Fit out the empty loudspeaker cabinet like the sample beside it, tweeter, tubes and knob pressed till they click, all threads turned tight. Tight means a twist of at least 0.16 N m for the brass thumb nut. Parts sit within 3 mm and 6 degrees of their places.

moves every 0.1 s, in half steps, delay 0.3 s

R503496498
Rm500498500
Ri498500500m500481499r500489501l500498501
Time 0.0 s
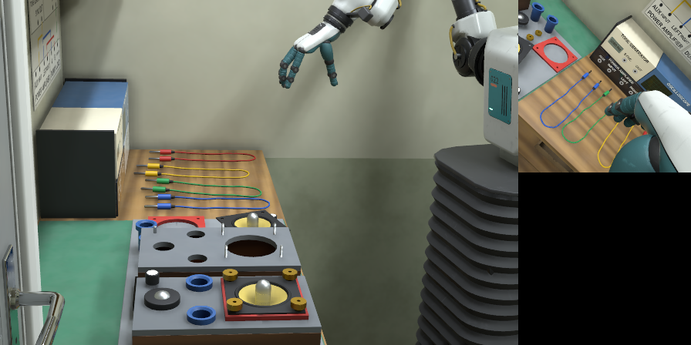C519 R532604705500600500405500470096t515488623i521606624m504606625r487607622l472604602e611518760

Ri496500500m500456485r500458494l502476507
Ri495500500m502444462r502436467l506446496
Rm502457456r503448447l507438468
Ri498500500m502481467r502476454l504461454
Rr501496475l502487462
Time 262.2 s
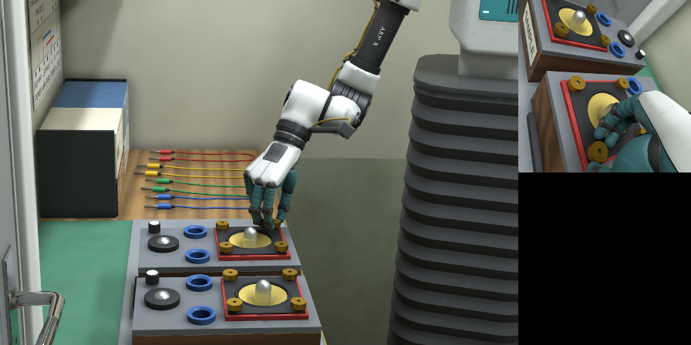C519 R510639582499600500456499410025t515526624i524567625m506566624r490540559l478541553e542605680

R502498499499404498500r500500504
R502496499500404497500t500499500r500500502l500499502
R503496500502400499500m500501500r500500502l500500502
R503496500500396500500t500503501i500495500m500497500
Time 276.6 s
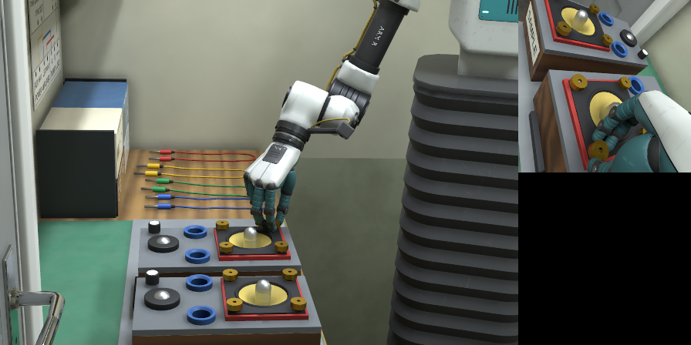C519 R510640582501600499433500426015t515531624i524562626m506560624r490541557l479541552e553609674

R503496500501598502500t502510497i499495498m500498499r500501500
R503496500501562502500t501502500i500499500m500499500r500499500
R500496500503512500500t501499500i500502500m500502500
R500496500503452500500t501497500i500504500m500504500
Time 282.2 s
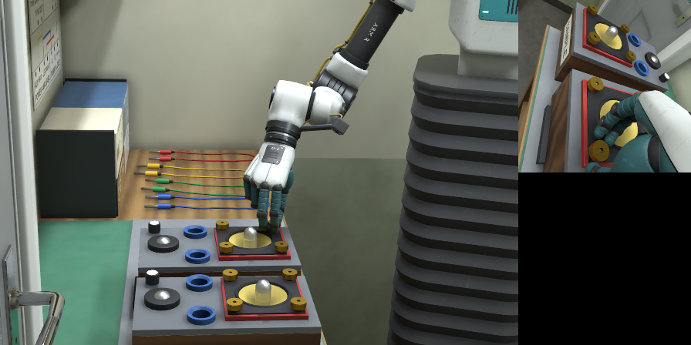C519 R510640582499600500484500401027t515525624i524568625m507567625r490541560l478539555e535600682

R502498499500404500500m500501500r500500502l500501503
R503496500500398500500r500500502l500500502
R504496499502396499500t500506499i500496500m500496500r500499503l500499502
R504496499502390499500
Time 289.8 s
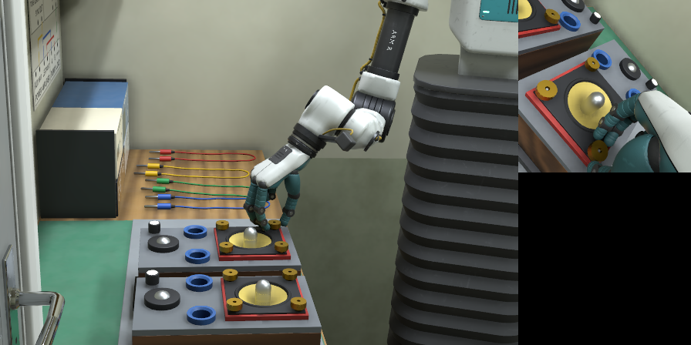C519 R510640582500600500415500447017t516531624i524562625m506563625r490540564l479539558e560611668

R500496497500570500500l500501498
R500498497500578500500r500501497l500501498
R499496498501578502500l500500498
R500496500501578502500
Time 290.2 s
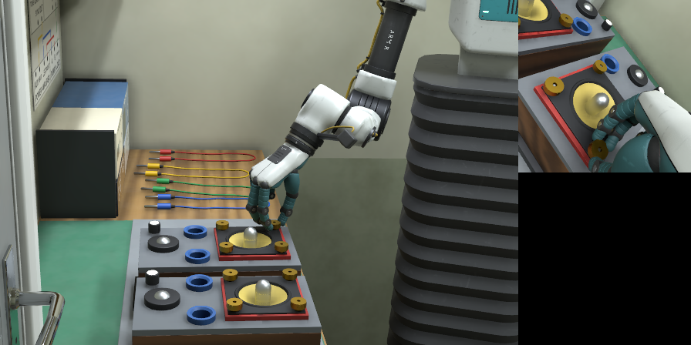C519 R511640583500600500408500461014t514532623i524562625m506560623r490541560l479540555e564612662

R500496500501562502500t508515496i499493498m500496499r500501498l500501498
R498496501500532500500
Rt512515496
hold
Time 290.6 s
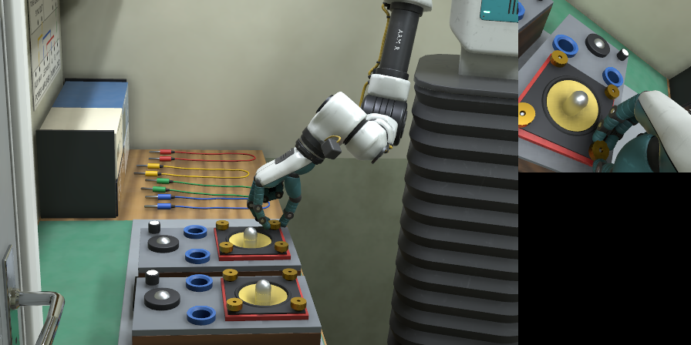C519 R511640582500600500400500509013t510533623i524561625m506561623r490541558l479541552e568610652

Rt513516495m500496498r499501499
Rt506508498i499497499m500498499r500501500
Rt499500500i500499500m500501500r500499500
Rt499498500i500502500m500503500r500499500
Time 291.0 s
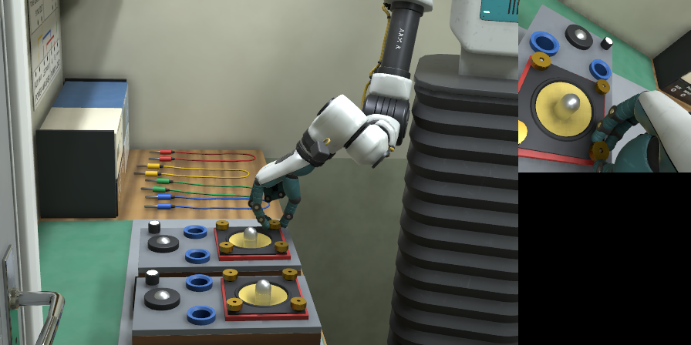C519 R511640582501600500402501522013t510532623i524560625m506560624r490542556l478542551e568609649

Rt500496500i500504500m500505500
Rt501496500i500505500
hold
hold
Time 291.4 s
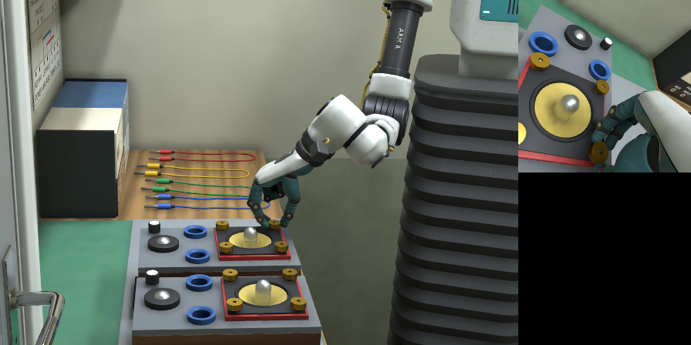C519 R510640582501600500402501522017t508530624i525561625m506562623r490542556l478542551e567609649

R504496499t502499500i500502500m500501501r500500502l500499501
R503496500500502500500t503499500m500502501l500498504
R503496500500506500500t504499500i499502500r500499505l500499503
R501496502498484501500t504499501m500502501l501499506
R503496500498440501500l501499504
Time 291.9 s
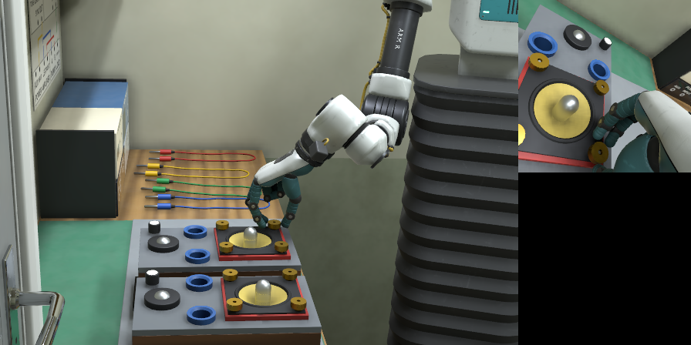C519 R510640582500600500403500523024t509526623i525566625m506566624r490541557l478541552e568609648

R501498502500410500500t502500501r500500505l501499504
R501496502500400500500l500500502
R501496502498400501500t501500500r500500504l500500502
R503496500498398501500
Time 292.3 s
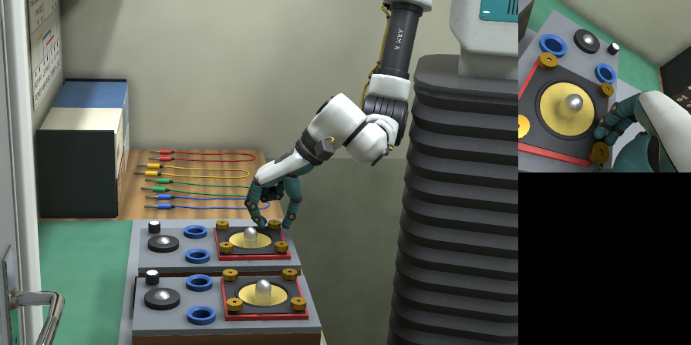C519 R510640582500600500400500505027t513525624i524568625m506568625r490540561l479540557e567610653

R504496499500400500500
R504496499500400500500
R504498499500398500500
R503498498499398498500
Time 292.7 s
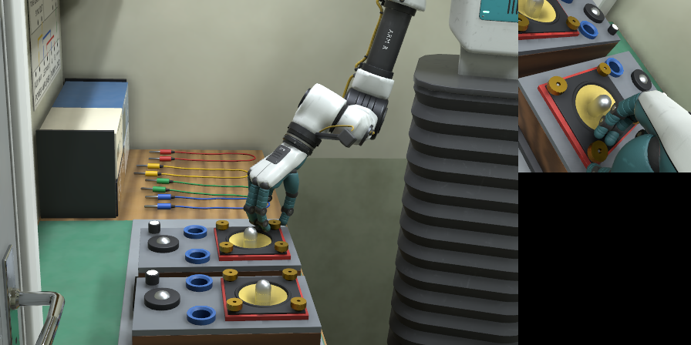C519 R510640582500600500423500437027t515525624i524568625m506568625r490540566l479539560e557611671

R502496499499400498500
R501496502499402498500i500501501
R503496500500404497500
R502496499500404497500
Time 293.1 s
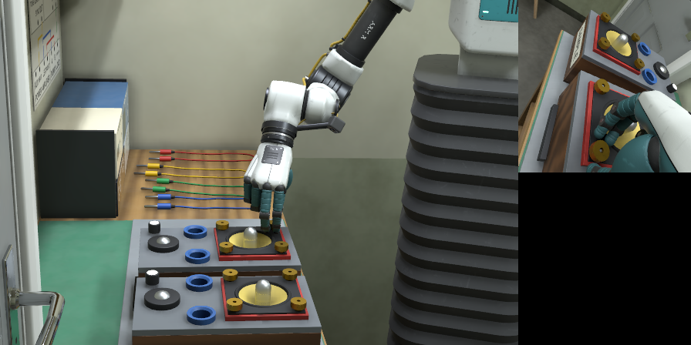C519 R511640582499600500495500400027t515525624i524568625m506568625r490540566l479539560e533598681

R502496499499404498500
R502496499500402500500
R504496499500414500500
R504498499502450499500
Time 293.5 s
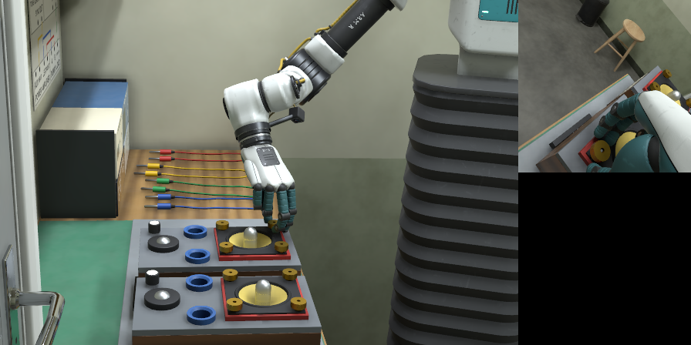C519 R511640582499600500554500416028t515525624i524569626m506568625r490540566l479539560e526593674

hold
R502500503
hold
hold
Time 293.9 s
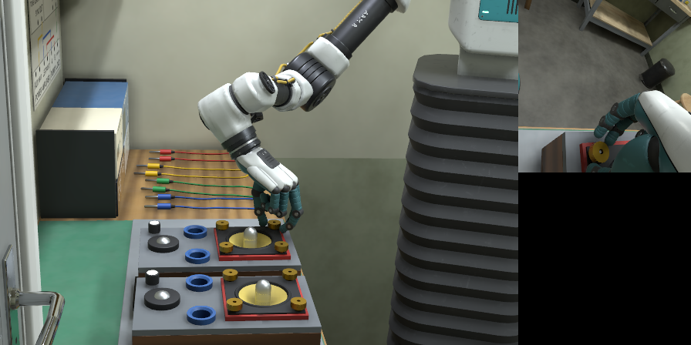C519 R511640582500600499591500458028t515525624i524569626m506568625r490540566l479539560e528592657

hold
R501496502
Rt501505500i500493499m500495500
R501494502
Ri500494500m500495500
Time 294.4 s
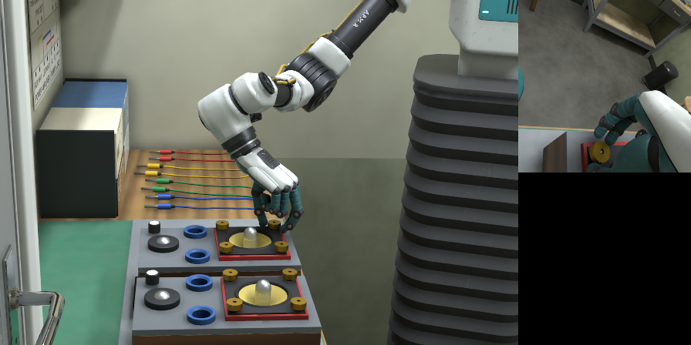C519 R511640582500600500591500459028t514526624i524569626m506568625r490540566l479539560e528592656

Rt500499500i500498500m500499499
Rt501508498i499497499m500497498r500500499l500500499
Rt502517495i499493497m500493497r500500497l501500497
hold
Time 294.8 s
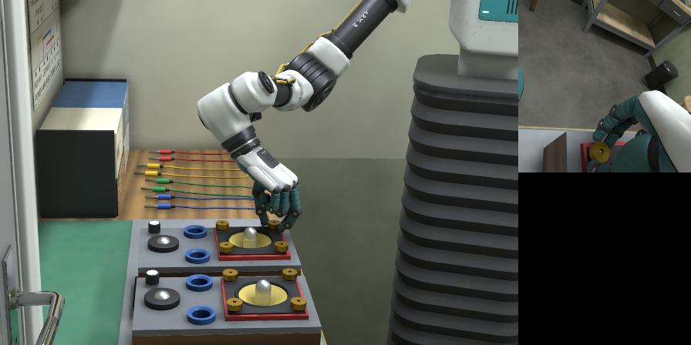C519 R511640582500600500591500459019t515529624i524563625m506564625r490540566l479539560e528592657

R503496500500502500500t501512496i499495498m500496498r500500497
R503496500500508500500t502514496i499494498m500495498r500500497l501500497
R504496502500532500500
R504496502498556501500t502515496i499492498m500494498r500500497
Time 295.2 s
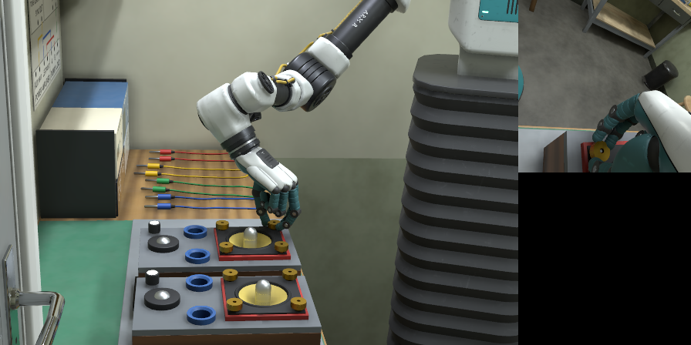C519 R510640582500600500591500458015t515532624i524562625m506562624r490540563l479539557e528592657

R504496502498568501500t503517495i498491498m500493498r500500497l500500498
R503496500500570500500t504520493i498491497m499491496l500500498
R502496499500570500500t506522492i498491497m499489495r500501497l500500498
R500498497498570501500m499488495l500501498
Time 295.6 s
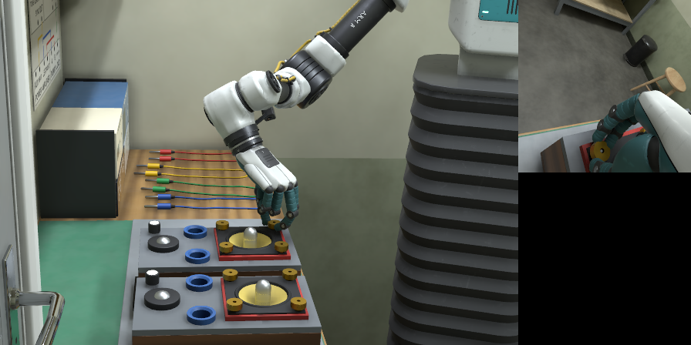C519 R511640582500600500576500435015t513531624i524560625m506562624r491540560l479539555e526592665

R500498497498570501500
R500496497500572500500r499501499
R499498498500572500500
R499498498500566500500r499501499l500501499
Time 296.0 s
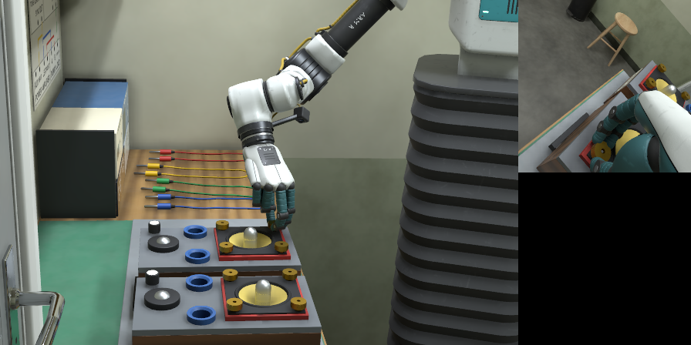C519 R511640583500600500534500406013t513533624i523559625m506563625r491541557l479540552e527594678

R499496498501542502500
Rt507520493i499493498m499486494r500502499
R497498500501504502500
Rt509521493i499494498
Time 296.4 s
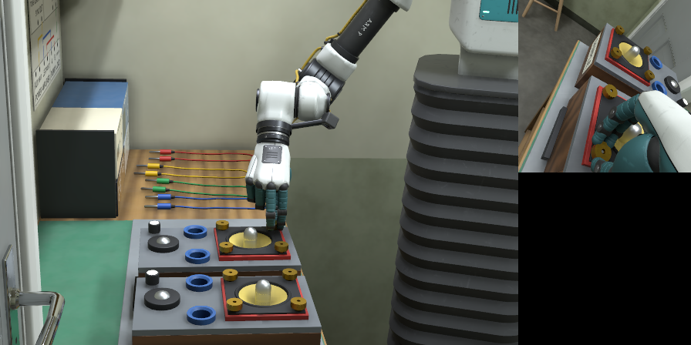C519 R511640582501600499485500401013t512533623i523558624m506564625r490542556l478541551e537601682

Rt506516495i498496498m499490496
R500498500501502502500t502505499i499498499m500497499
R500498500501498502500t499499500i499500500m501502500r500499500
R499498498502464499500t499496500i500502500m501504500
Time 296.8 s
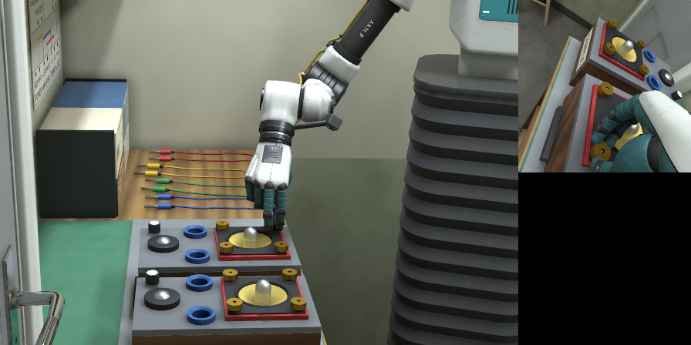C519 R511640582500600499484499401013t513533624i524559625m506563625r490543556l478541551e537601682

R500498500502428499500t500495500i500504500m500505500
R498498501500410500500t502494500i500508500m500506500r500499504l500499501
R500498500500406500500i500508500m500502500l500498505
R502496499500404500500t502498500i500505500r500498507l500499504
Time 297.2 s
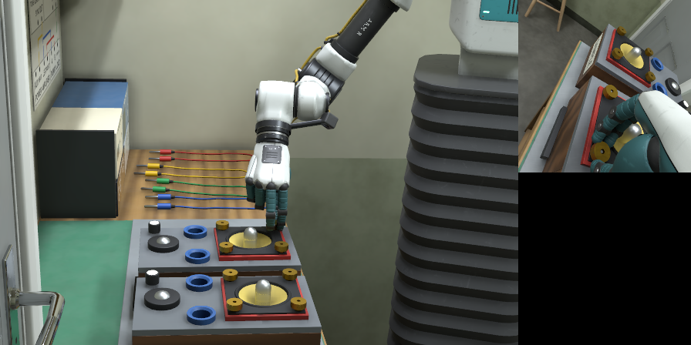C519 R511640582500600500508500400020t512529624i524562625m507567625r490542556l478541551e531597682

R504496499502402499500r500499505l501499506
R506496498500430497500r500500504
R506494498499468498500r500500502l501499504
R502496503r500500502l500500502
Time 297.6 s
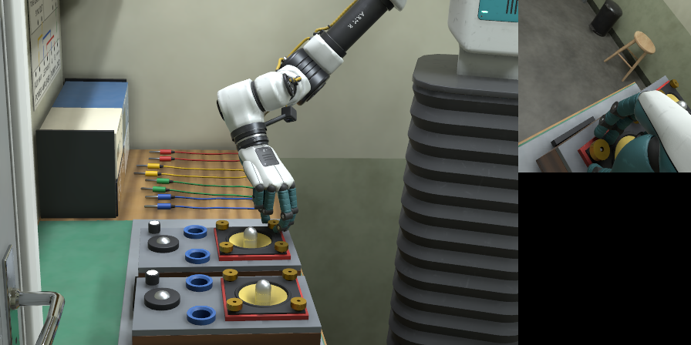C519 R510640582499600500570501429028t514525624i524569625m506569625r490540562l478540555e526593669

Rt501501500i500499500m500498500r500500502
Rt501509500i500491500m500495500l500500501
Rr500500501
Rt500503500i500496500m500495500
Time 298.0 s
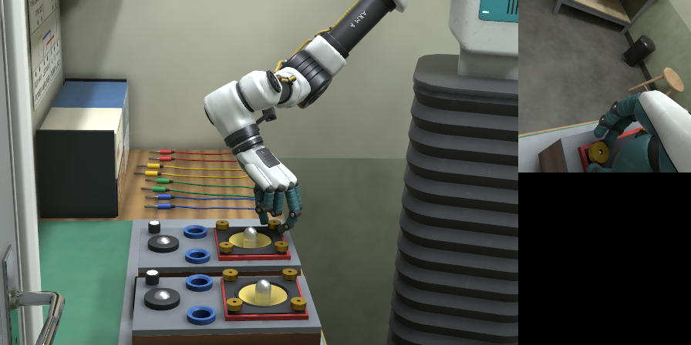C519 R511640582500600499579500439028t514525624i524569625m506569625r490540565l479539559e526592665

Rt500498500i499497500m500495500
Rt500505499m500498500
Rt501515495i499494498m499495497r500500497l500500498
Rt502519495i499493498m499495497l501500497
Rm500494497
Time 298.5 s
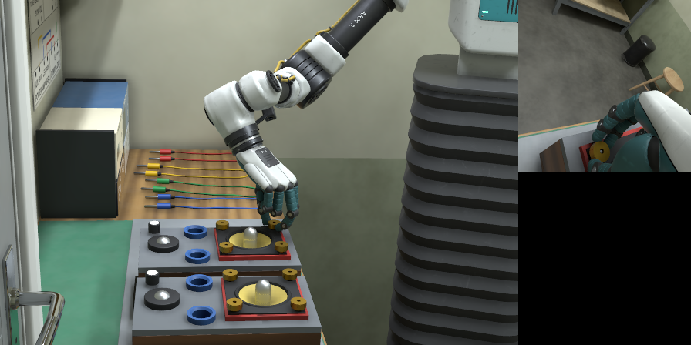C519 R511640582500600499579500439017t515529624i524561625m507562626r490540566l479539560e526592665

Ri499493498r500500497l501501497
R503496500500504500500t501517494i498492497m500492497
R503496500500524500500r500500497l500500498
R503496500500552500500r500500497l500500498
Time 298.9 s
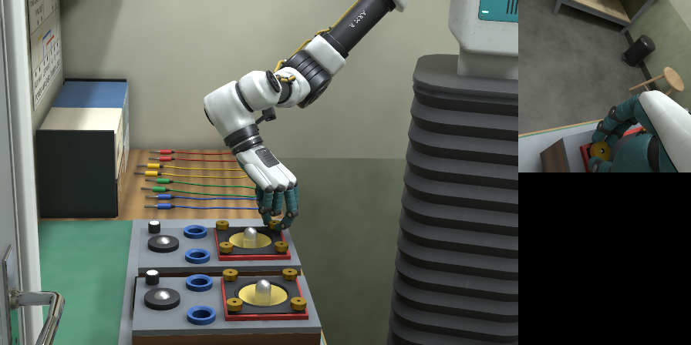C519 R511640582500600499579500439014t515532624i524560625m506563625r490540563l479539557e526592665

R502496499500568500500l500500498
R502496499500572500500t504519493i499492497m499491496r500501497l500501498
R502496499498572501500t507521492i499491497m499489495l500501498
R500496497498572501500t509522492m499488495
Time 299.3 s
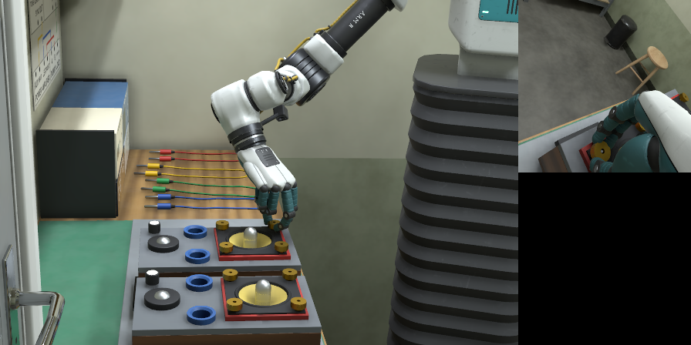C519 R511640583500600500556500417014t512532624i523559625m506563625r490540559l479540554e526593674

R500496497500572500500r499501498l500501499
R499496496501572502500t511521493i497491497l500501499
R499496496501554502500t512521493r499501499
R499496498t514522492r500501499
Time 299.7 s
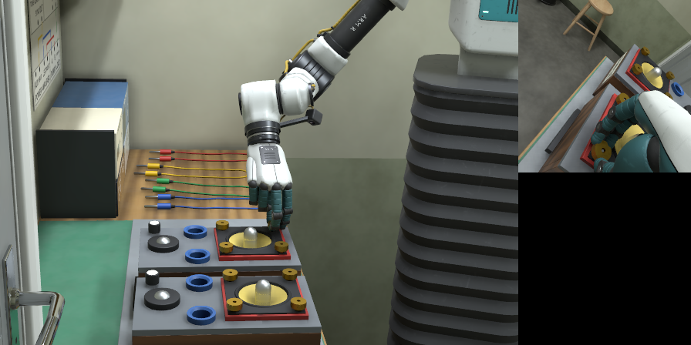C519 R511640583501600499507499400011t509534623i525558624m506563625r490541557l479541552e531597683

hold
hold
R497496500501504502500t511515496i498495498m500492497
Rt502503499i499499499m500498499
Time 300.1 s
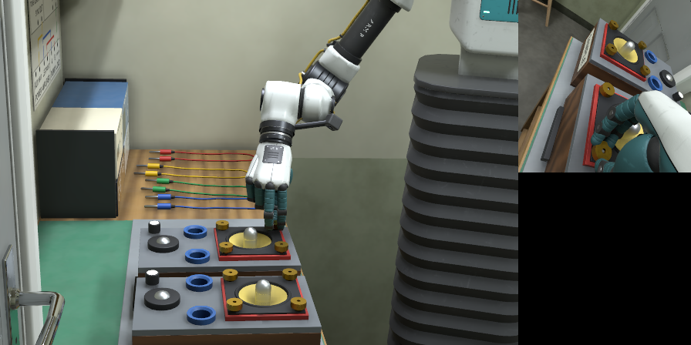C519 R511640582500600499484499401011t508534623i524557624m506563625r490542556l478541551e537601682

R497496500501488502500t500498500i500501500m500501500
R496498498501472502500t500496500i500504500m500503500
R496498498501464502500t502493500i500508500m500506500r500499501l500500501
R497498500502462499500t505493501i500510501r500499504l500500503
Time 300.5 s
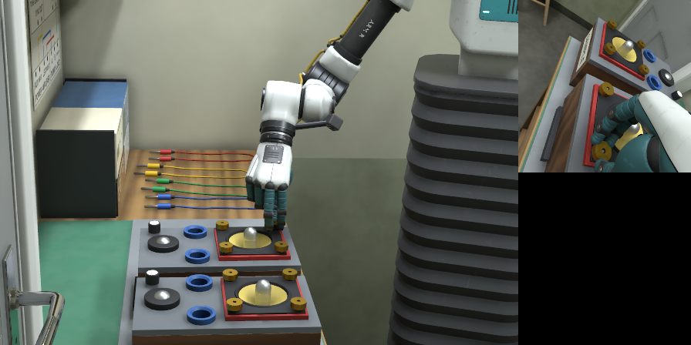C519 R512640582500600499484499401013t507533623i525558624m506564625r490543556l478541551e537602682

R500498500502460499500t506495501i499509500m500502500l500499503
R503498500500456500500t505498501i499504501r500499507l501498505
R504498499500438500500i499500500r500500504l500499503
R502496499500420500500r500500504l500500503
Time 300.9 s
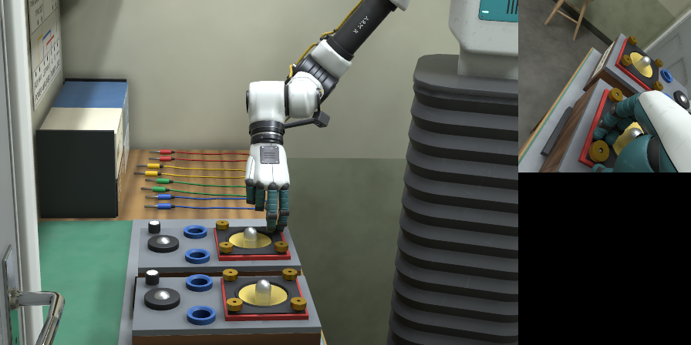C519 R510640582500600500514500401029t512525624i525568625m506570625r490541559l478541553e530597681

R502494499500434500500r500500502l500500502
R502494499500466500500t501500500r500500502
hold
Rt501501500m500499500r500499502l501499502
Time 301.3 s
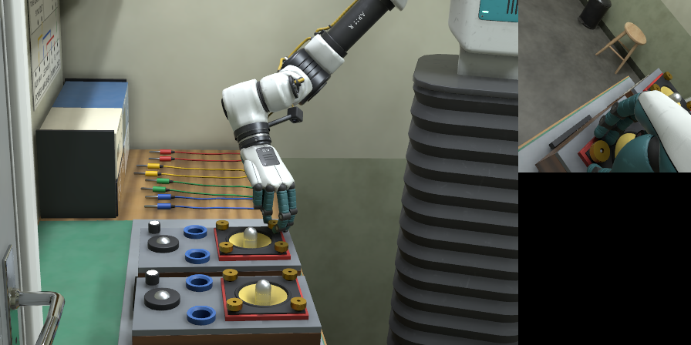C519 R510640582500600499558500419029t514525624i524568625m506569625r490541564l478540557e526593673

Rt500511500i500489500m500489500
Rt501509498i500496499m500496499r500499500l501500500
Rt500504500i500496500m500496500r499500500l500500501
Rt500504499i500498499m500498499l500501500
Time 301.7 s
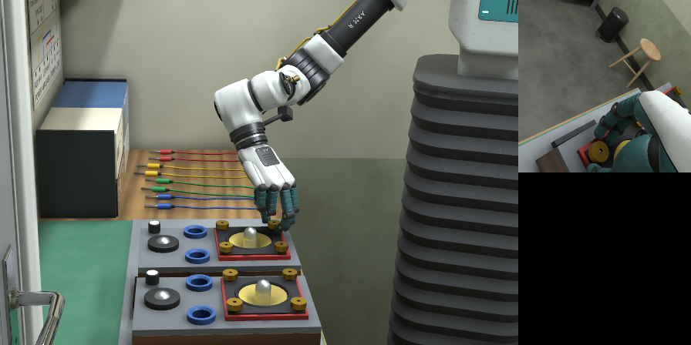C519 R511639582500600500561500421025t515527624i524566625m506567625r490540566l479539559e526593672

Rt502516495i499491498m500491497r500501498l500500499
Rt503528489i498485495m500486494r501500497l501500497
Rt504533485i497484494m499484492l501500497
Rt503532486m499485493r500500497
R503496500500502500500r500500497l501500498
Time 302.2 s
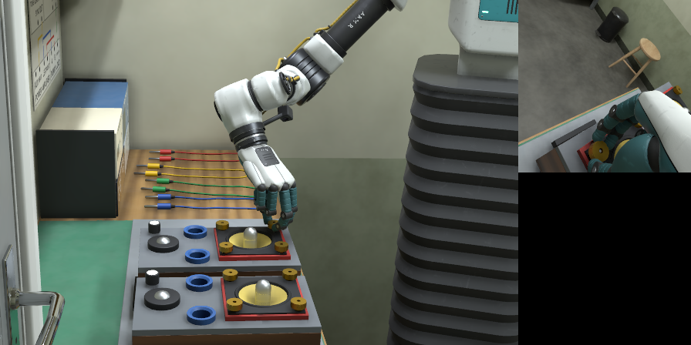C519 R511640582500600500561500421015t515531624i524561625m506561625r490541565l479539559e526593672

R501496502500504500500l500500498
R501498502500522500500r500500497l500500498
R503498500500548500500
R503496500500566500500r500500497l500501498
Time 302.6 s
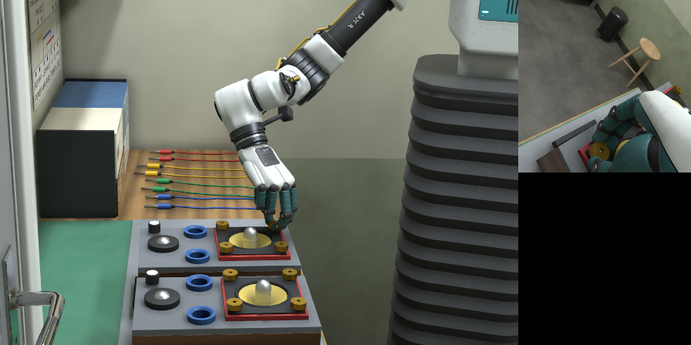C519 R511640582500600500560500420013t516532624i524560625m505561625r490540561l479539556e525593673

R503498500500572500500
R504498499500572500500
R503496498501572502500t510530487m500484492r499501499l500501498
R502496499501556502500
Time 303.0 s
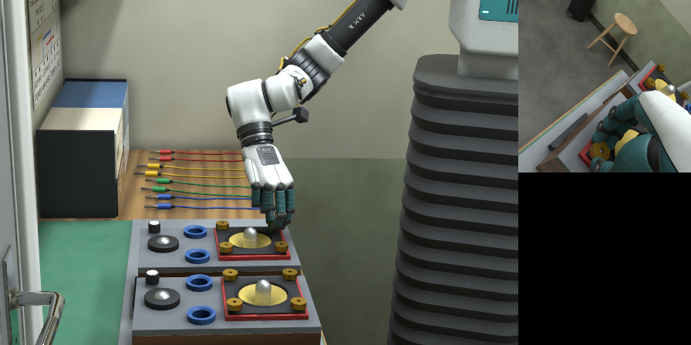C519 R511640582500600500534500406012t512533623i524559625m505561625r491540559l479540554e527594679

R500496500500528503500t515529487i497489496m500482491
Rt518529487i497491496r500501499l500501499
hold
Rt518528488
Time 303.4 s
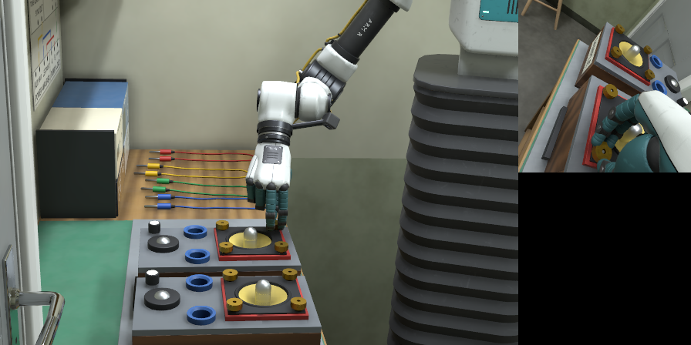C519 R512640582500600500487500401010t505535622i524556624m506563625r490541557l478541552e537601682

Rt509514496i499495498m498491496
Rt499500500i500499500m499500500r500499501l500499500
Rt500497500i500502500m500502500
Rt500495500i500504500m501504500
Rt504492501i500509501m500506500r500500502l501499502
Rt507493502i500511501m499506500r500500504l501498505
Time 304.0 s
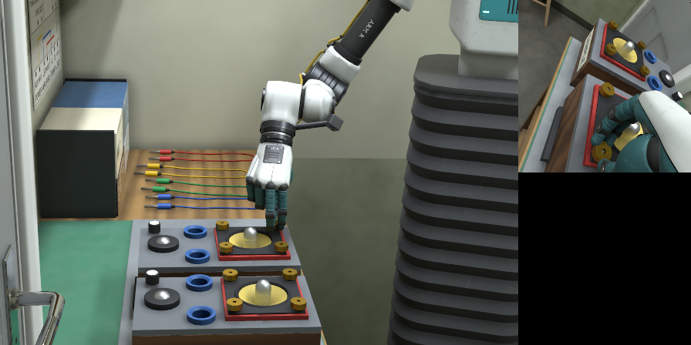C519 R512640582500600499484499401012t504534622i525557624m507565625r490541557l478542551e538602682

R499498498502500499500t508495502i499510501m499501500r500499504l500500504
Rt506498501i499504501m499498500r500500506l500499503
R504486499t504500500i499500500r500500504l500500502
R504466499r500501503
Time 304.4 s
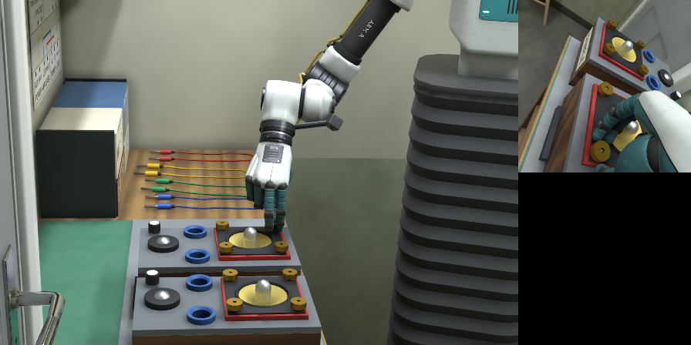C519 R511640582500600500484500401027t509526624i525567625m507571626r490540560l478540554e537601682

R493450488t502500500r500500502l501500502
R478440472
R463446453l500500502
R449464438l500500502
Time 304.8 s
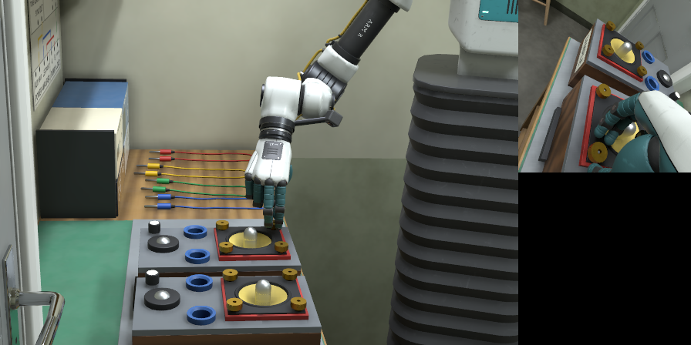C519 R511637582500600500484500401028t514526624i524568625m507568625r490540564l478540556e536601682

R442484428
R442498426
R447514432
R454530444
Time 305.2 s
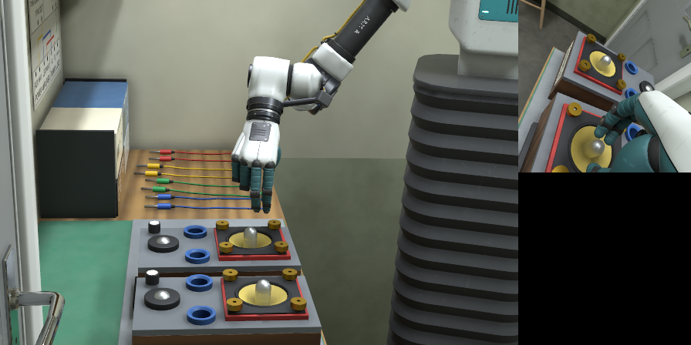C519 R502626571500600500484500401028t515525624i524568625m507568625r490540566l478539559e532597665

R469538463
R485536481
R496532495
R501528502
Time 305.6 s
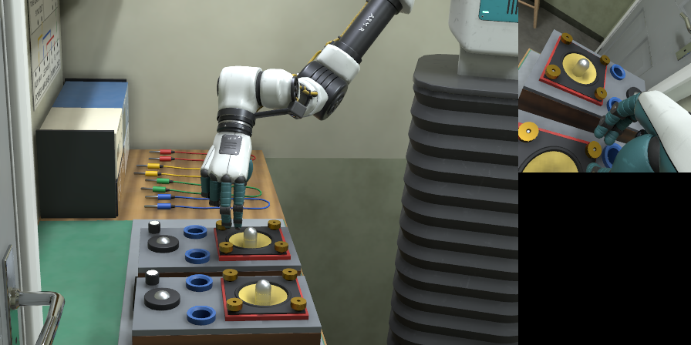C519 R492630559501600500484501401028t515525624i524568625m507568625r490540566l479539559e534595651

R504522502
R504516502
R501508502
hold
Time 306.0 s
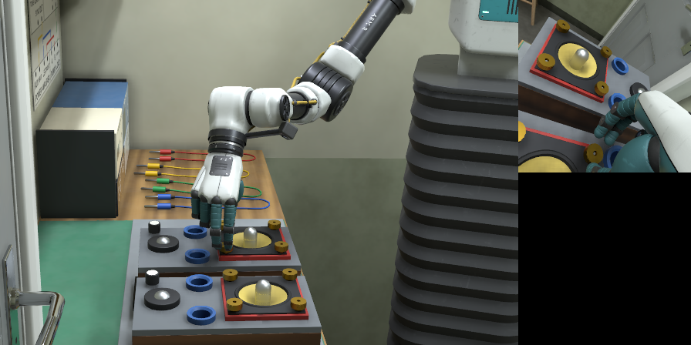C519 R490638556500600500484500401028t515525624i524568625m507568625r490540566l479539559e536595646

hold
R504498502
R504496502t500504500i500496500m500495500
hold
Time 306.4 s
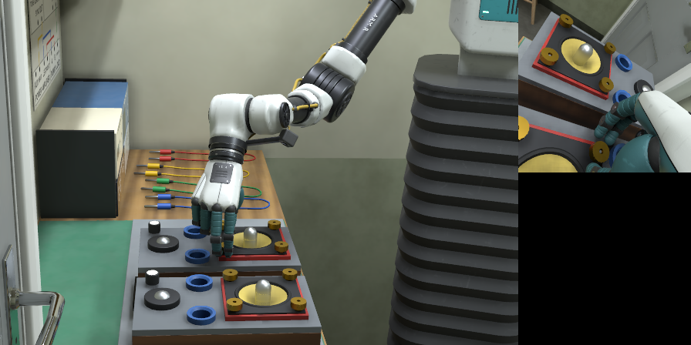C519 R490640556500600500484500401028t515525624i524568625m507568625r490540566l479539559e536595646

R503494500t500504500i500496500m500494500
Rt500504500i500496500m500495500
Rt500504500i500496500
Rt500499500i500496500m500499499
Rt500507498i500498499m499496498l500500499
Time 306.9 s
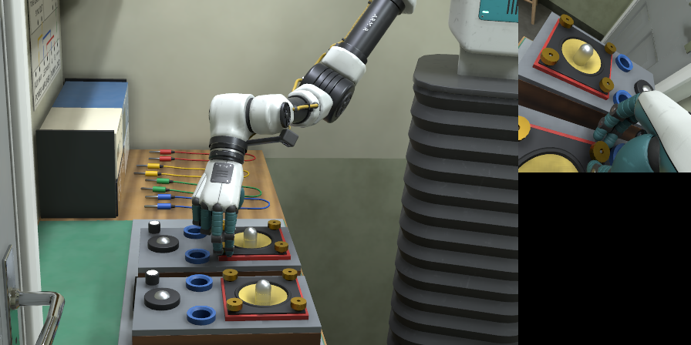C519 R490640556500600500484500401020t515528624i524564625m507563626r490540566l479539559e536595646

Rt501515495i499496498m499492496r500500497l500500497
Rt502518495i499495498l501500497
R502496503500502500500t502517495i499494498m500492497r500500497
R502496503498508501500r500500497l501501498
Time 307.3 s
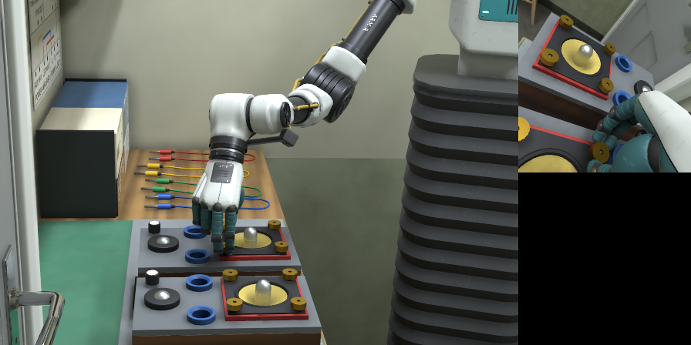C519 R490640556500600500484500401016t515530624i524561625m506561625r490540565l478539558e536595646

R503496500498532501500r500500497l500500498
R503496500500556500500l500500498
R503496500500568500500t503518494i498493498m499490496r500500497l500500498
R503496500500570500500t505520493i498492497m499488495l500501498
